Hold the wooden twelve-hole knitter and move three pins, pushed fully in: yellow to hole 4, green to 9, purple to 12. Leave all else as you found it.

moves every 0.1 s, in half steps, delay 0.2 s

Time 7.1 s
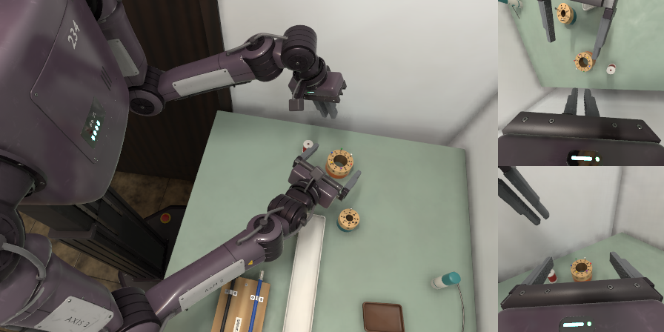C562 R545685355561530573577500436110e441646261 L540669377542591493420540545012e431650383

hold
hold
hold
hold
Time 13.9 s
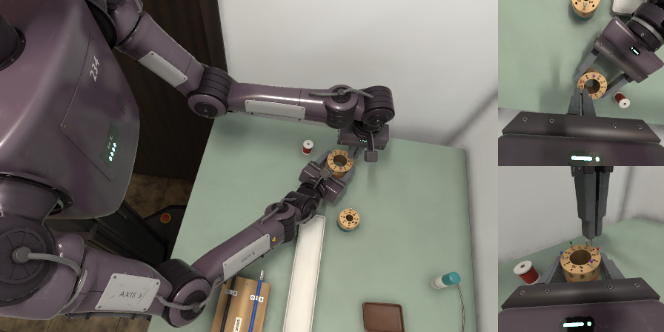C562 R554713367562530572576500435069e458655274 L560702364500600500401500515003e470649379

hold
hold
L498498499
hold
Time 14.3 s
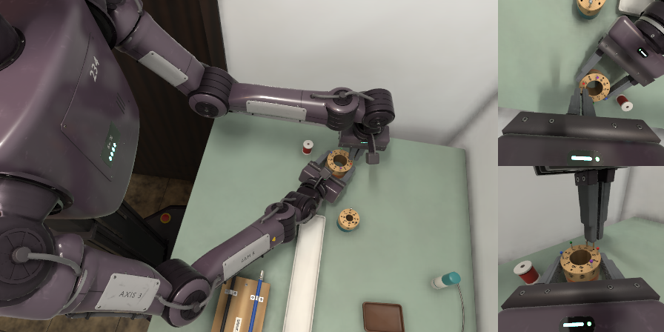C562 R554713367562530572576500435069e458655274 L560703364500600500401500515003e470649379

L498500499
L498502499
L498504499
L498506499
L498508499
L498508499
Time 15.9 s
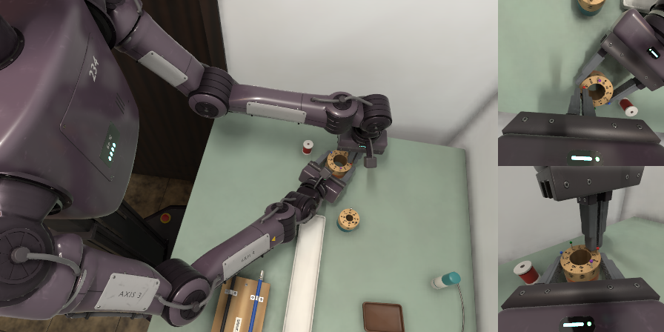C562 R554713367562530572576500435069e458655274 L560708364501600500401501515003e470649379

L498506499
L498502499499500502510
hold
hold
hold
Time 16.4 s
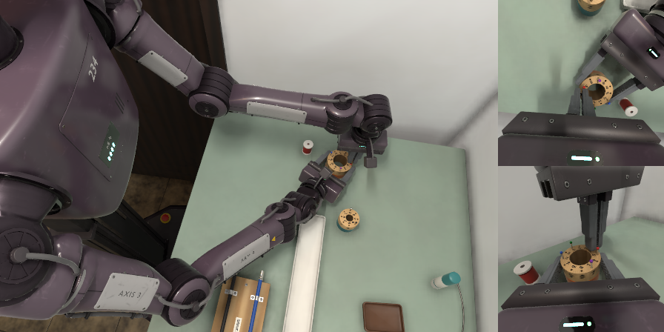C562 R554713367562530572576500435069e458655274 L560708364500600500401500515003e470649379

hold
hold
L498494499
L496480500
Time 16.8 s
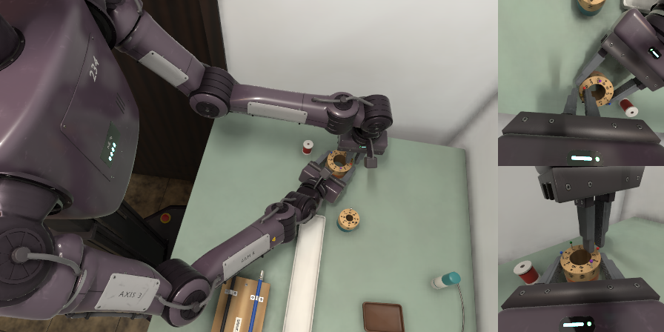C562 R554713367562530572576500435069e458655274 L560708364500600500401500515013e470649379

L496466500
L497472503501506498500
L493482508500514500500
L484486519500522500500
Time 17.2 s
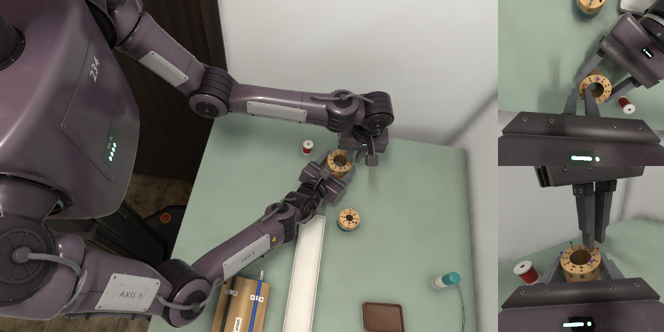C562 R554713367562530572576500435069e458655274 L560704364500600500401500515013e470650379

L477490530500526500500
L474498533500528500500
L475504529499528502500
L484508519499522502500
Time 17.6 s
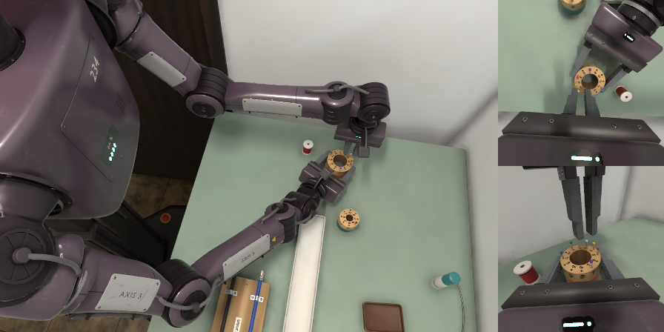C562 R554713367562530572576500435069e458655274 L556701369501600500405501532013e465653382

L492508510500516500500
L497504503
L496502498500502500500
hold
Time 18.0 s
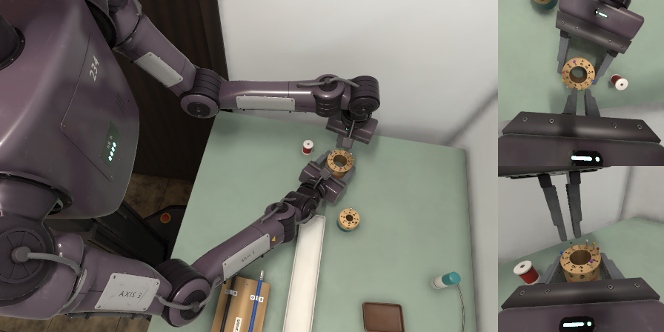C562 R554713367562530572576500435069e458655274 L553703372500600499411500546013e463654383

L498498499
L498500499
L497508501
L497516501503502499500
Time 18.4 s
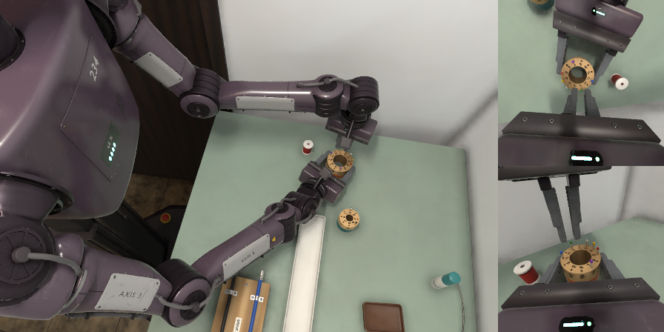C562 R554713367562530572576500435069e458655274 L553703372500600499411500547013e463654383

L497516501
L498512499
hold
hold
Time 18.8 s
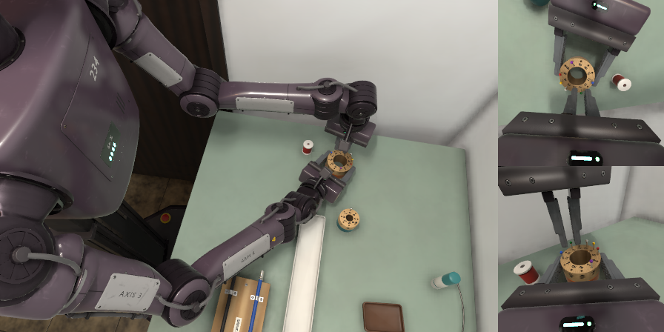C562 R554713367562530572576500435069e458655274 L553707372500600500412500547013e463655383

L498498499500500500487
hold
hold
hold
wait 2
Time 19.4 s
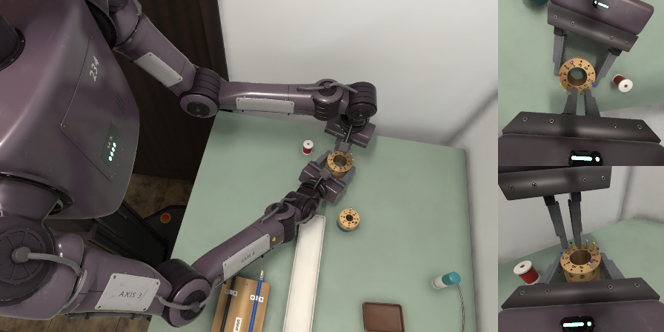C562 R554713367562530572576500435069e458655274 L553707372500600500412500547011e463654383

L498496499
L498490499
L498482499
L498472499
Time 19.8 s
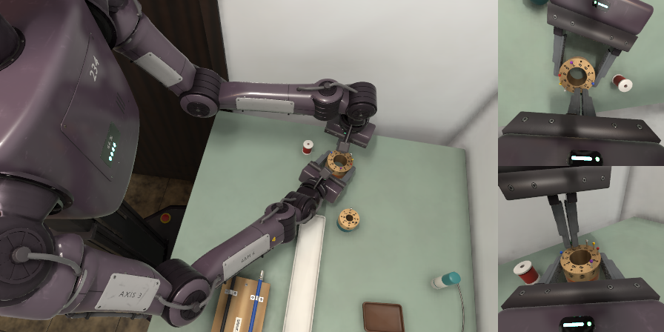C562 R554713367562530572576500435069e458655274 L553707372500600500412500547003e463655383

L496468498
L493474491500506500500
L487486479500512500500
L478492465500522500500
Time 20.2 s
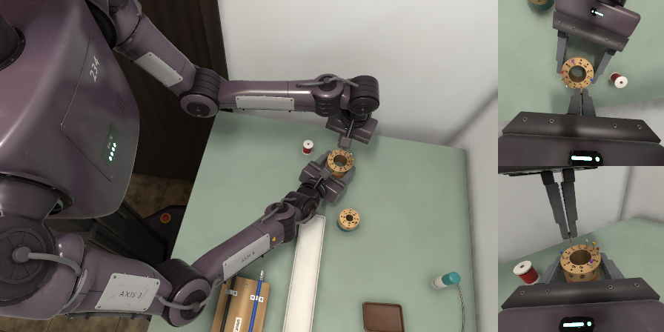C562 R554713367562530572576500435069e458655274 L553701372500600500413500549003e463654383

L467494459500530500500
L465500464500528500500
L469508475500520500500
L482512486500512500500
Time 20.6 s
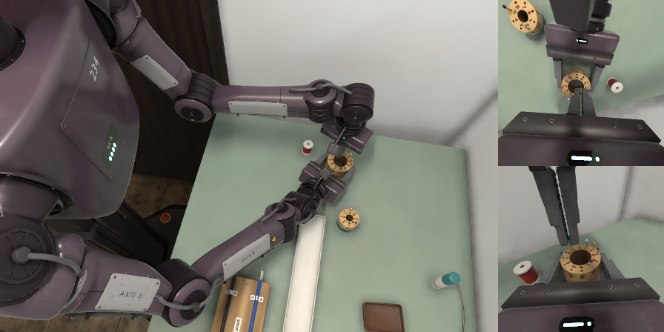C562 R554713367562530572576500435069e458655274 L547700364501600500424500565003e458657381

L493512495
L498508499
hold
hold
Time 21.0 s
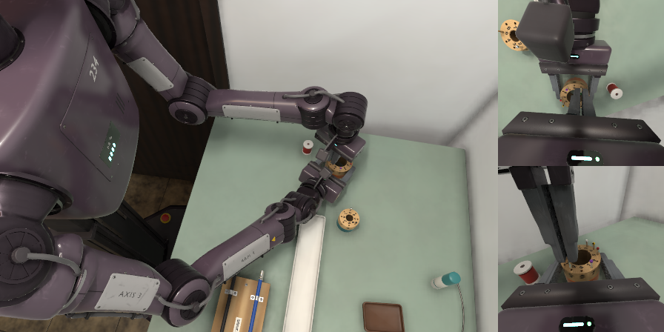C562 R554713367562530572576500435069e458655274 L545703362501600500427500569003e456658381

hold
L497502501
L497504501
L497504501
L498506499
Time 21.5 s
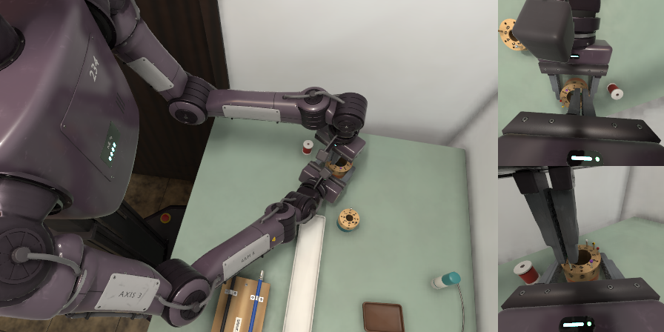C562 R554713367562530572576500435069e458655274 L545703362501600500427500568003e456658381

L498508499
L497508501
hold
hold
